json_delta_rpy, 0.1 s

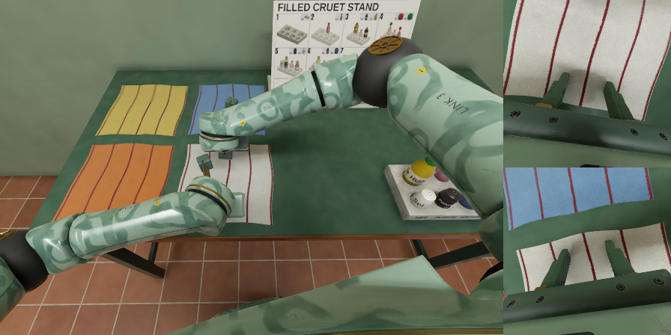R 561 -61 825, 49 -12 -87, -24 -97 0, 56. L 387 -11 826, 41 -11 -91, -25 -97 1, 56. Base. Head -15 56. Camera 149 -18 1327, 54 -14 -83, -26 -97 0

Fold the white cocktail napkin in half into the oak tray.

{"right": {"position": {"x": 0.3, "y": 0.1, "z": -1.2}}, "left": {"position": {"x": 0.2, "y": 0.8, "z": -1.2}}}
